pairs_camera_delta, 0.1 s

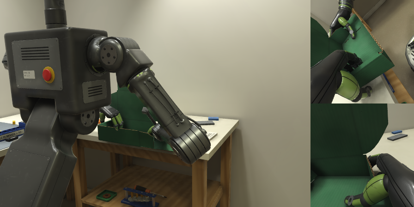R -26 146 1225, -54 49 69, 59 -37 72, 79, tips 26 1 125, 24 96 125, 6 94 125, -10 41 65, -21 39 58. L -217 132 1289, 6 97 25, -88 -7 48, 49, tips 15 -20 124, 21 -85 125, 4 -83 126, -12 -81 122, -27 -73 109. Base. Camera 1184, -3 -98 -18

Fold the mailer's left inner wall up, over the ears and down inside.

R: position x=+0 y=+9 z=+2 rotation rx=-0.3 ry=+0.3 rz=-0.9 grip=+1 thumb thumb_x=-11 thumb_y=-2 thumb_z=+0 index index_x=+0 index_y=-2 index_z=+0 middle middle_x=+0 middle_y=+0 middle_z=+0 ring ring_x=+0 ring_y=+0 ring_z=+0 little little_x=+0 little_y=+0 little_z=-1 | L: position x=+3 y=+4 z=-1 rotation rx=+0.0 ry=+0.0 rz=+0.1 grip=-2 thumb thumb_x=+0 thumb_y=-1 thumb_z=+0 index index_x=-1 index_y=+2 index_z=+0 middle middle_x=+0 middle_y=+2 middle_z=+0 ring ring_x=+0 ring_y=+0 ring_z=+0 little little_x=+0 little_y=-8 little_z=+0 | base forward=+0 left=+0 turn_left=+0.0
